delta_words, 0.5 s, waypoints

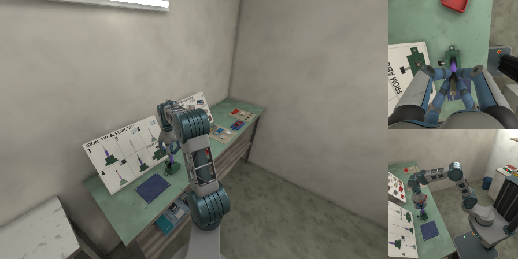R -136 583 637, 0 100 0, -3 0 -100, 19, tips 0 -20 158, 20 0 158, 0 18 158, -18 0 158. Base. Camera 733, 0 56 83, 100 0 0

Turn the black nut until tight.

R right 1 down 1 cw 22 close 18t500514495i482500492m500486492r516500492 B500500500
